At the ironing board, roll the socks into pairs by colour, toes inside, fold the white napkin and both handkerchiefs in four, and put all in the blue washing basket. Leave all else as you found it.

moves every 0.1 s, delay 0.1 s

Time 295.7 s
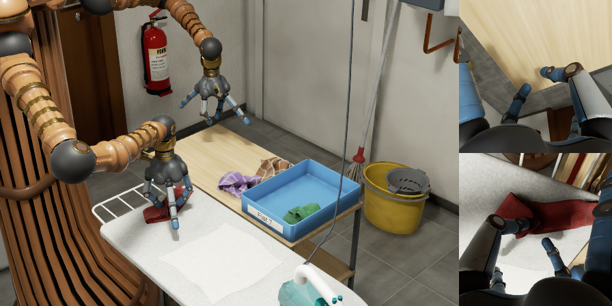C531 R442794672497600502598503522040t500471679i641500662m500531679r358500661e398697582 L477780790500600500450500414034t500527679i646500657m500473679r354500658e428687880

R497502501498500509500t500506497i502500498m500491496r499500499
R498502500498500508500t500500499i503500497m500499500r495500496
R498502500498499508500t500498501i503500497
R497502500498499509500i506500495r495500496
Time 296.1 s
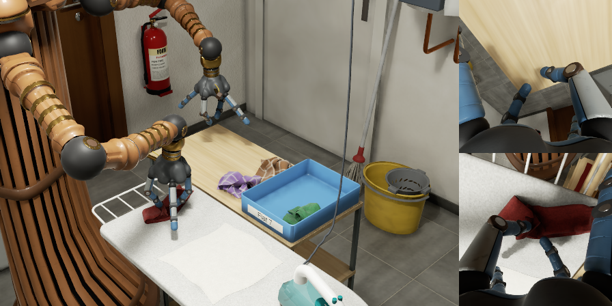C531 R440795673483599500596516522032t500474677i640500663m500526677r358500661e403697586 L477780790500600500450500414034t500527679i646500657m500473679r354500658e428687880

R497502500498500508500r496500496
R497502500498500508500r498500498
R497502500498500508500i503500497
hold
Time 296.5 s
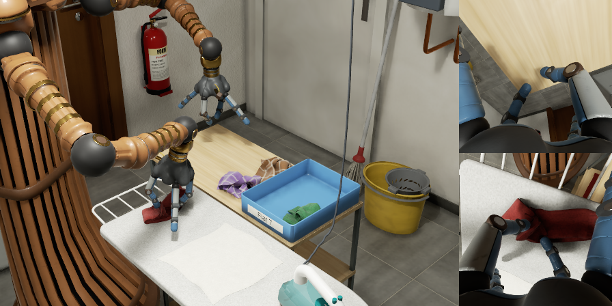C531 R439796673471596497593529522036t500472679i645500659m500528679r354500657e408698591 L477780790500600500450500414034t500527679i646500657m500473679r354500658e428687880

Ri501500499
R499499499500500500500i503500497
hold
hold
